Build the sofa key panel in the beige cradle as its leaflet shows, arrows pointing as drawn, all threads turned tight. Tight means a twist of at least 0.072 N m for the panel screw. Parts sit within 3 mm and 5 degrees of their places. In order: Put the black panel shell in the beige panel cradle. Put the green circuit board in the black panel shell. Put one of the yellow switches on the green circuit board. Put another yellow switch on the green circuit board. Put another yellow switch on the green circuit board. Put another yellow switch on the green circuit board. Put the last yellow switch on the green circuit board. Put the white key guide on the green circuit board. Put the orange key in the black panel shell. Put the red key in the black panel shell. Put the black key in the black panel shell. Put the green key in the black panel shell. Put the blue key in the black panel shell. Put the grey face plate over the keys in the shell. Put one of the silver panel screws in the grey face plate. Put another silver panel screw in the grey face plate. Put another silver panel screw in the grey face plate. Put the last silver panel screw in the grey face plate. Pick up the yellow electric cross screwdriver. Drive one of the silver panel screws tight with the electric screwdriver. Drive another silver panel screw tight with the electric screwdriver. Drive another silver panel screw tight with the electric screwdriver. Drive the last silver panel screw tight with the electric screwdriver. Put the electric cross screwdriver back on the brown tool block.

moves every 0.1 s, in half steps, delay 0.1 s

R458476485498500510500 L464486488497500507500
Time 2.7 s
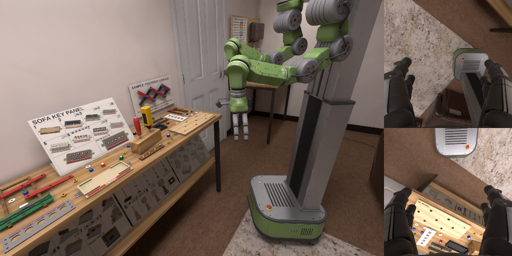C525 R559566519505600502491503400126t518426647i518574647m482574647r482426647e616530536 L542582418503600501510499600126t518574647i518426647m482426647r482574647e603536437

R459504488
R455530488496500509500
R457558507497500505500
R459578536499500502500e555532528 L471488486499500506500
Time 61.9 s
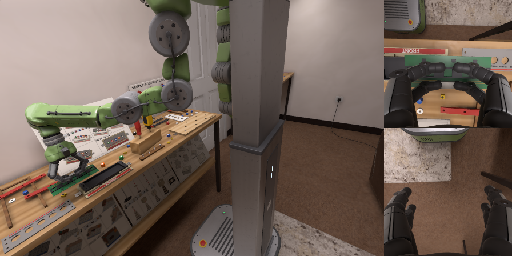C525 R594674506501600500422501563126t518426647i518574647m482574647r482426647e550571458 L378603385516598487438500422011t518515629i518488627m482482630r482518630e453540387

L573556565501500494500
L572560558
L568558547
L564554539
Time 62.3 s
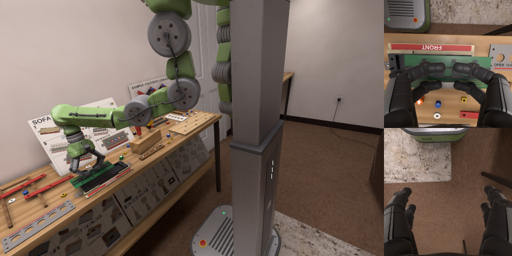C525 R594674506501600500422501563126t518426647i518574647m482574647r482426647e550571458 L385610399516598487438499422011t518515629i518488627m482482630r482518630e459545391

L557550524500500491500
L551542513
L547536504
L544532496
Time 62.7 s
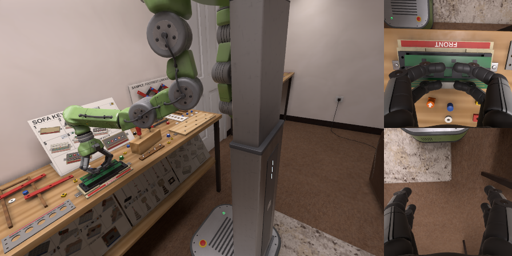C525 R594674506501600500422501563126t518426647i518574647m482574647r482426647e550571458 L388613405516598487438500422011t518515629i518488627m482482630r482518630e461547393

L540530490
hold
hold
hold
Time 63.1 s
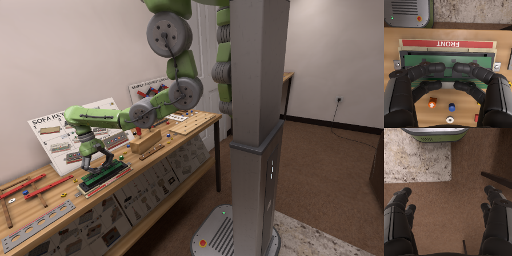C525 R594674506501600500422501563126t518426647i518574647m482574647r482426647e550571459 L388613405516598487438500422011t518515629i518488627m482482630r482518630e461547393

hold
L536526488
hold
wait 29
L541538488495500496500
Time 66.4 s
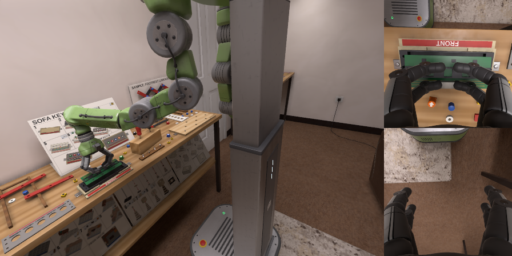C525 R594674506501600500422501563126t518426647i518574647m482574647r482426647e550571458 L388613405516598487438500422011t518515629i518488627m482482630r482518630e461547393

L541546488494500499500
L540548490
L537542491
L539536492
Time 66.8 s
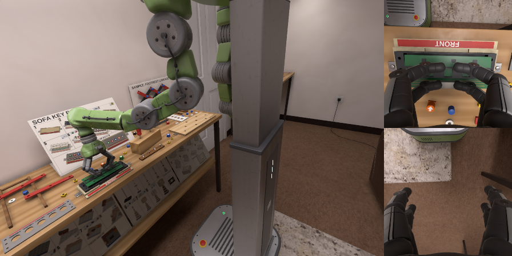C525 R594674506501600500422501563126t518426647i518574647m482574647r482426647e550571458 L388617405514598485438497422011t518515629i518488627m482482630r482518630e463549393

L541530493
L540526490502500492500
L539524487505500489500
L540526486
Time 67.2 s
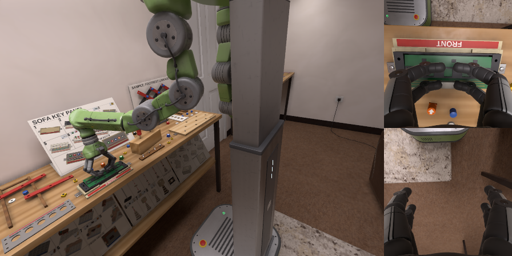C525 R594674506501600500422501563126t518426647i518574647m482574647r482426647e550571458 L389617406515598486438498422011t518515629i518488627m482482630r482518630e463550393

L541526484
L540530486
L539534487499500493500
L538536489496500489500
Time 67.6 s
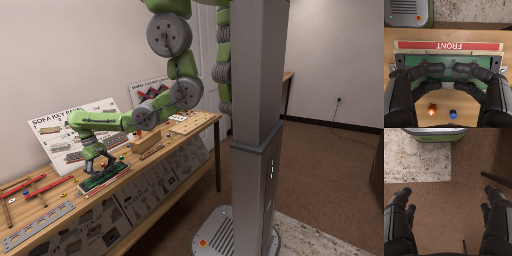C525 R594674506501600500422501563126t518426647i518574647m482574647r482426647e550571459 L390618405516598487438500422011t518515629i518488627m482483630r482518630e463550392

L538538489492500483500
L536534490491500482500
L536526490492500485500
L538524489494500489500
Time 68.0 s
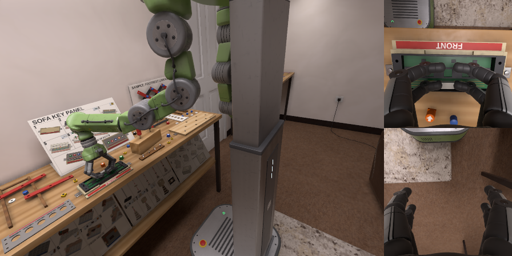C525 R594674506501600500422501563126t518426647i518574647m482574647r482426647e550571459 L389620405522596483438500422011t518515629i518488627m482483629r482518630e457548394

hold
Lt500502500i500497501m500504498r500496498
Lt500505501i500493503m500498500r500501500
Lt500507502i500490504m500495501r500505501
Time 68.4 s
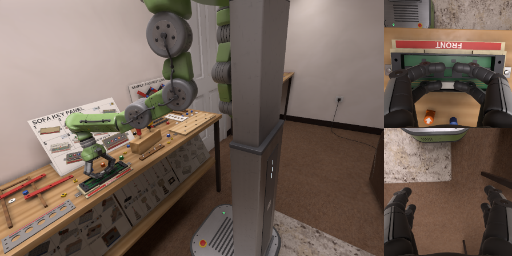C525 R594674506501600500422501563126t518426647i518574647m482574647r482426647e550571459 L389620405523595482438500422013t518516629i518487627m482482630r482518630e457548395

Li500491503m500495501r500505501
Lm500495501
Lm500498500
Lm500499500
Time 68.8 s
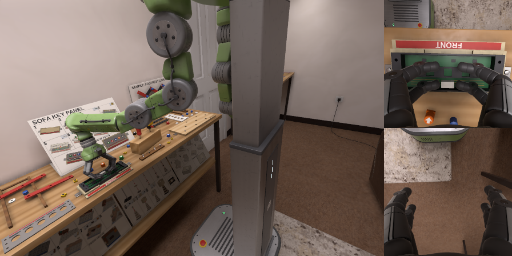C525 R594674506501600500422501563126t518426647i518574647m482574647r482426647e550571458 L389620405523596482438500422029t518523631i518478631m482477631r482523631e457548395

hold
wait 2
L539506487
L538490489t500499500
L535480487500506496500i500501500m500501500r500499500
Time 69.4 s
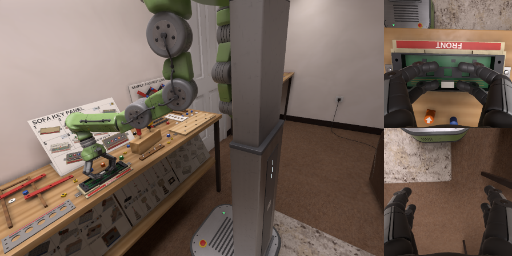C525 R594674506501600500422501563126t518426647i518574647m482574647r482426647e550571458 L389618405523596482438500422030t518523631i518477631m482477630r482523631e457547395

L530480488500514496500
L518488484500532496500
L508500484502550496500
L497508483503562499500
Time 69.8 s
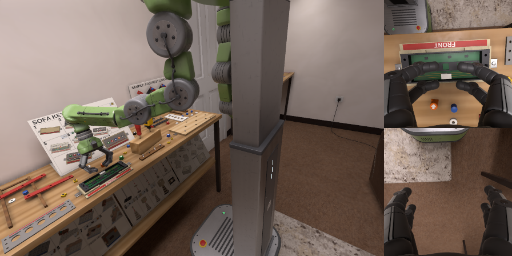C525 R594674506501600500422501563126t518426647i518574647m482574647r482426647e550571459 L386610405519596479425500433028t518522631i518478631m482478630r482522631e456543395

L489514482503566499500e443486527
L487518481504566497500e442486526
L486518482504566497500e441490523
L486520482504566497500e443494522
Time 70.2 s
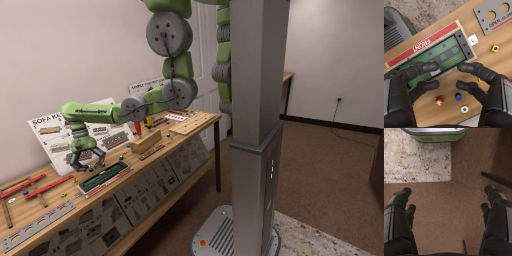C525 R594674506501600500422501563126t518426647i518574647m482574647r482426647e551571459 L377609403509597475405501470028t518522631i518478631m482478630r482522631e455541396

L484520482505568498500e442492519
L484522482505566498500e441490517
L482520483505566498500e437486517
L482520483505564498500
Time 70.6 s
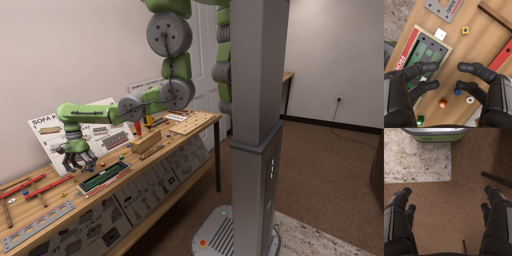C525 R594674506501600500422501563126t518426647i518574647m482574647r482426647e550571459 L367610402497597477402501519028t518522631i518478631m482478630r482522631e452541395

L483518483504562500500
L487514485503554499500
L493510488503544499500
L499510488503530499500
